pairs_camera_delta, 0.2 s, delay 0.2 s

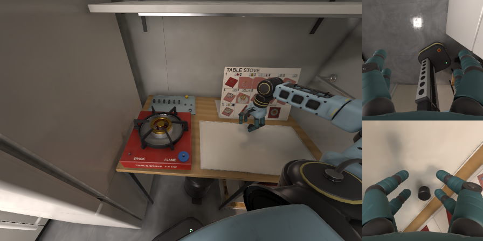R 351 22 643, -1 71 71, -46 -63 63, 43, tips 19 -30 132, 19 30 131, -19 30 131, -19 -30 131. L -458 321 56, -4 75 66, 13 -65 75, 112, tips 19 66 131, 19 -66 131, -19 -66 131, -19 66 131. Base. Head -26 45. Camera 1398, 0 -70 -71

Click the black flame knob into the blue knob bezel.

R: position x=+71 y=-19 z=+35 rotation rx=+0.4 ry=+0.2 rz=-0.5 grip=-1 thumb thumb_x=+0 thumb_y=+0 thumb_z=+0 index index_x=+0 index_y=+0 index_z=+0 middle middle_x=+0 middle_y=+1 middle_z=+0 ring ring_x=+0 ring_y=-1 ring_z=+0 | L: position x=+0 y=+0 z=+0 rotation rx=-0.1 ry=+0.0 rz=+0.0 | base forward=+0 left=+0 turn_left=+0.0
